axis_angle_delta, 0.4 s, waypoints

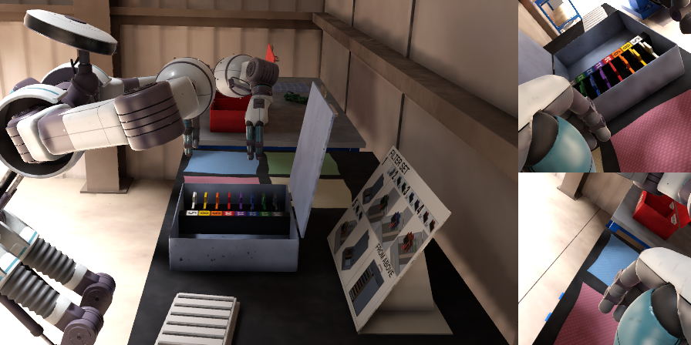R 458 22 1017, -1 -1 -100, 0 100 -1, 58, tips 21 18 153, 30 97 155, 6 97 154. L 651 78 989, -1 1 -100, 1 100 1, 57, tips 22 -19 153, 30 -96 155, 6 -96 154. Base. Camera 593 -1654 1535, 4 94 -34, 100 -3 3

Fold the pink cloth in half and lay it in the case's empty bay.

right position: 0.0 5.7 -5.8; rotation: 0.72 0.59 -0.36 0.1; gripper: 5.5; thumb: 0.0 0.2 0.0; index: 0.0 -0.1 0.0; middle: 0.0 -0.1 0.0
left position: 0.2 -0.1 -5.0; rotation: -1.00 -0.09 0.00 0.5; gripper: 5.6; thumb: -0.1 0.0 0.0; index: 0.0 0.0 0.0; middle: 0.0 0.0 0.0
